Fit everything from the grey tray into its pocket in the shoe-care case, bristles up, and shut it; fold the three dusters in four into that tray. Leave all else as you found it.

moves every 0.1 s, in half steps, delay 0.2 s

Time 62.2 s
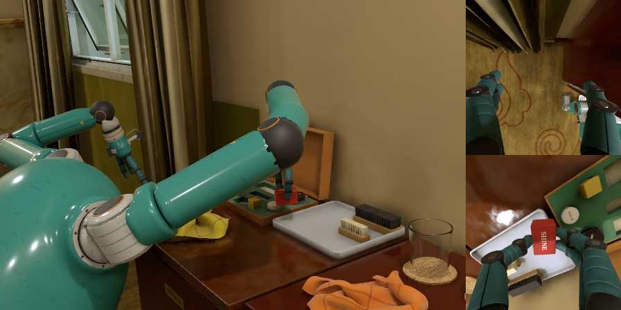C516 R524611554500600500496500600031t500477645i512525646m488525646e515563481 L415623646530594517549500413126t500575645i512426647m488426647e326590630

R473500535500534500500
R471498536500534500500
R471500536500534500500
R474500536500534500500
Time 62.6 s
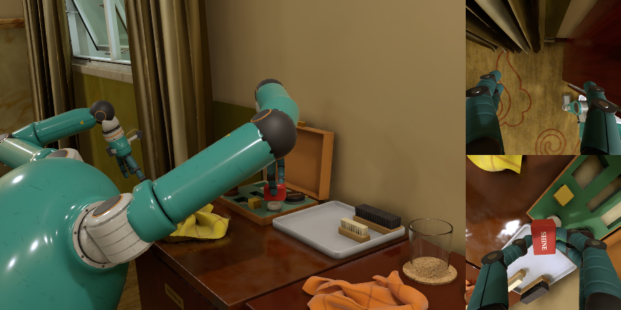C516 R517611563500600500524500597031t500477645i512525646m488525646e513560488 L415623646530594517549500413126t500575645i512426647m488426647e326590630

R474500536500534500500
R471498536501534501500
R471498536501534501500
R471498536501534499500e480486534
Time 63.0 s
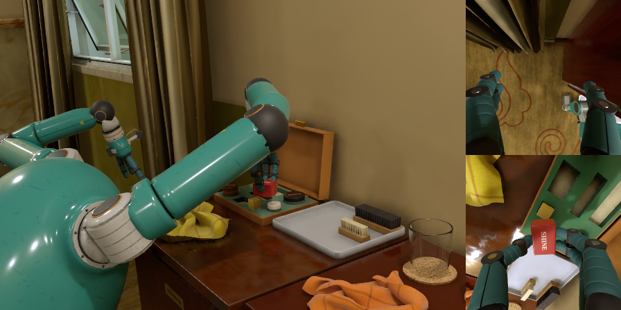C516 R511611571500600500548500588031t500477645i512525646m488525646e510559496 L415623646530594517549500413126t500575645i512426647m488426647e326590630

R472500538501534499500
R472500538500534500500
R473502535500532500500
R473502535500530500500
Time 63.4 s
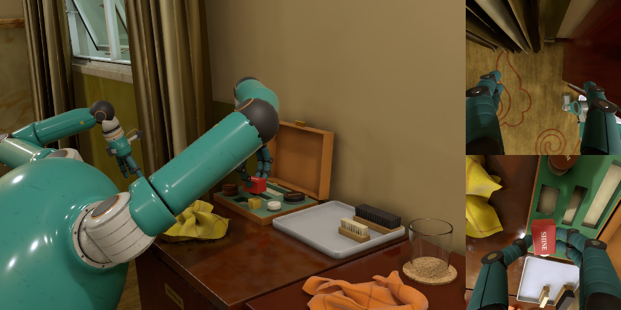C516 R505611579500600500569500573031t500477645i512525646m488525646e506557503 L415623646530594517549500413126t500575645i512426647m488426647e326590630

R475510532500526500500
R478516529500522500500
R483522522500516500500
R488524514500510500500
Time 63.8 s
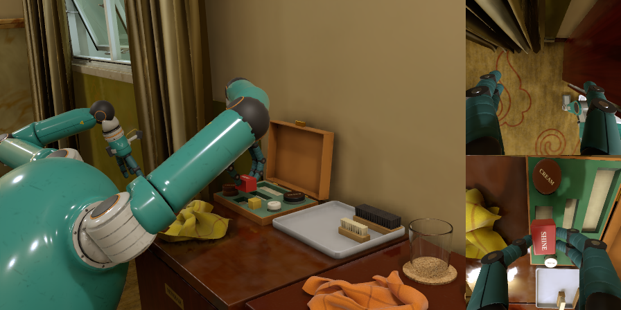C516 R499612586500600500583500556031t500477645i512525646m488525646e502557511 L415623646530594517549500413126t500575645i512426647m488426647e326590630

R496524507
R499522504e500504503
R499516501
R499508499
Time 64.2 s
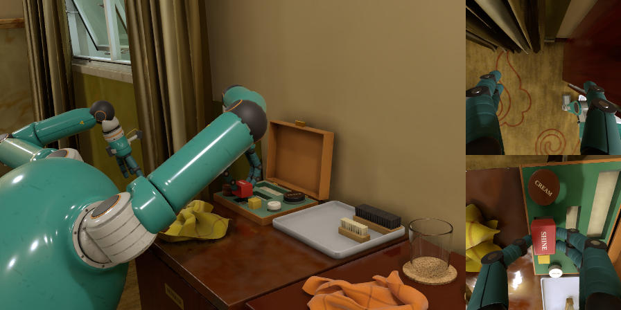C516 R497617589500600500586500551031t500477645i512525646m488525646e501559515 L415623646530594517549500413126t500575645i512426647m488426647e326590630

hold
hold
hold
hold
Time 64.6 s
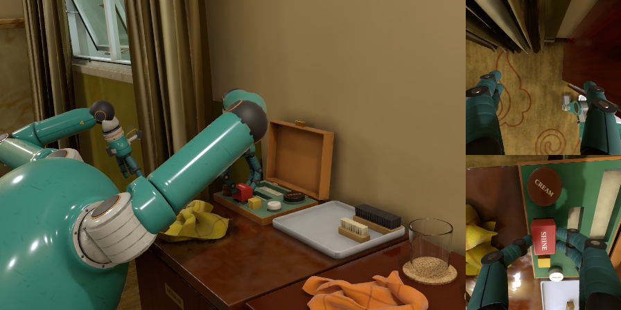C516 R497619589500600500586500551031t500477645i512525646m488525646e501559515 L415623646530594517549500413126t500575645i512426647m488426647e326590630

R501502501
R503504500
R503506500
R501508499
R500508500
R500510500
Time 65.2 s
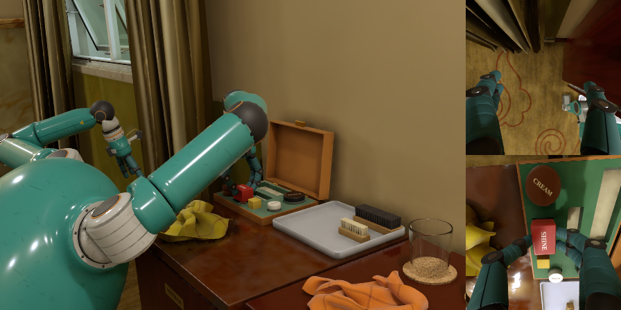C516 R498620589500600500586500551031t500477645i512525646m488525646e501560515 L415623646530594517549500413126t500575645i512426647m488426647e326590630

R500510500
R501510499
R500508500
R500510500
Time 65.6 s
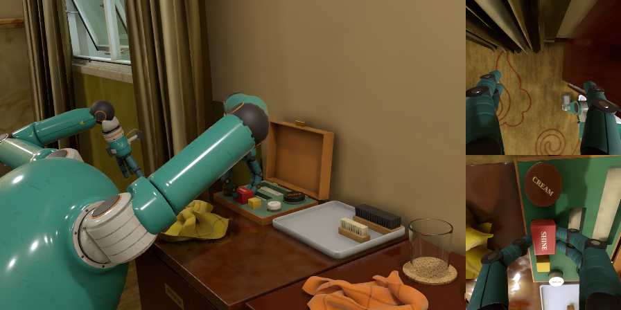C516 R498622589500600500586500551031t500477645i512525646m488525646e502560515 L415623646530594517549500413126t500575645i512426647m488426647e326590630

R500508500
R500506500
hold
R500502500
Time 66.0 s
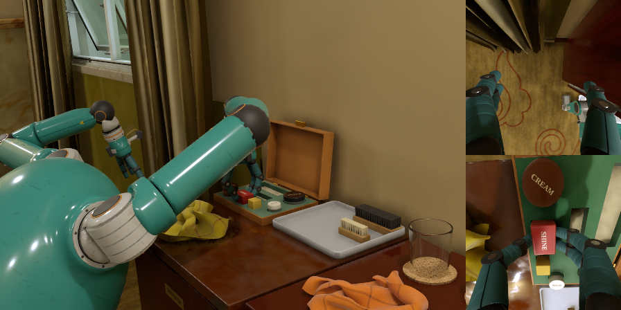C516 R498624589500600500586500551031t500477645i512525646m488525646e502561515 L415623646530594517549500413126t500575645i512426647m488426647e326590630

hold
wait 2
Rt500505499i500495499m500495499
Rt500499500i500499500m500499500
Rt500499500i500502500m500502500
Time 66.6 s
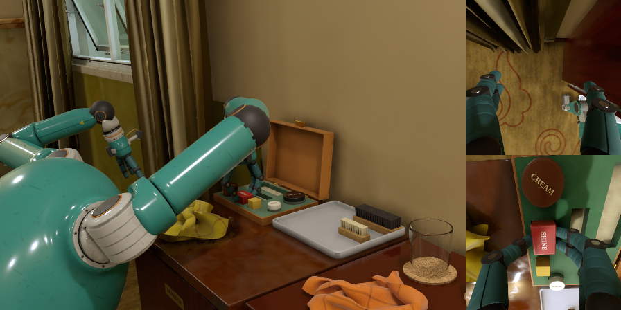C516 R498624589500600500586500551031t500477645i512525646m488525646e502562515 L415623646530594517549500413126t500575645i512426647m488426647e326590630

Rt500498500i500503500m500503500
Rt500497500i500504500m500504500
Rt500495500i500504500m500504500
hold
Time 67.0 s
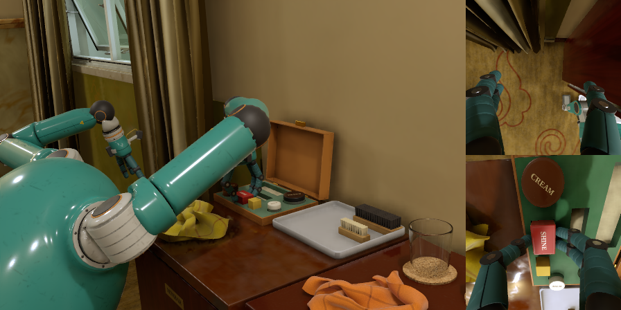C516 R498624589500600500586500551035t500474645i512526646m488526646e502562515 L415623646530594517549500413126t500575645i512426647m488426647e326590630

Rt500497500
hold
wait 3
R500496500t500505500i500495500m500495500
R500490500
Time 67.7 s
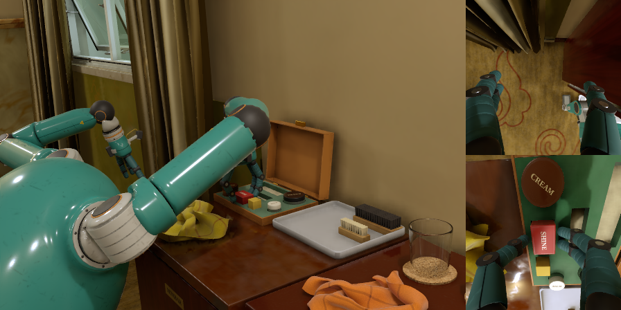C516 R498624589500600500586500551044t500469646i512530646m488530646e502562515 L415623646530594517549500413126t500575645i512426647m488426647e326590630

R500480500
R503470497t500504499
R510462490t500501500i500500501m500501500
R522458479i500499500m500499500e500478477
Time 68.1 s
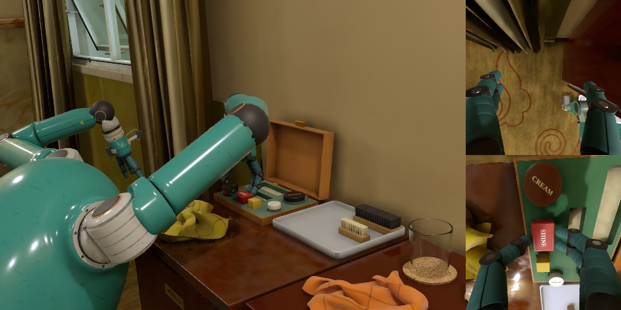C516 R498621589500600500586500551035t500473645i512526646m488526646e502561515 L415623646530594517549500413126t500575645i512426647m488426647e326590630

R535464464e509480463
R548472449m500499500e521488449
R559486440e527494441
R563494436
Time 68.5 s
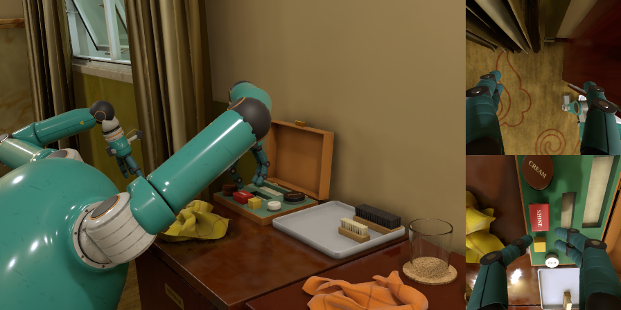C516 R502614585500600500586500551034t500474645i512525647m488525646e503557510 L415623646530594517549500413126t500575645i512426647m488426647e326590630

R562500435
R562500435
R565500435
R563498436e514504442
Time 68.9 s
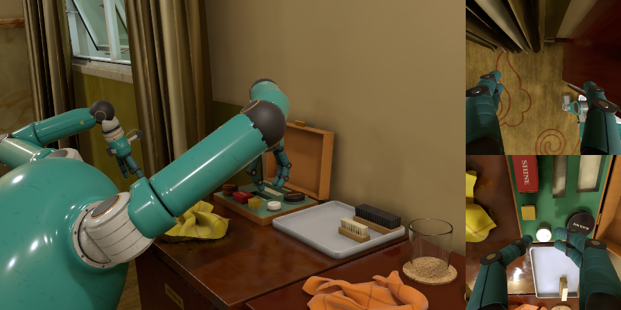C516 R517612569500600500586500551034t500474645i512525647m488525646e509557497 L415623646530594517549500413126t500575645i512426647m488426647e326590630

R565498435e511504445
R565498435e511508448
R565500435e509508452
R565502435e508510453
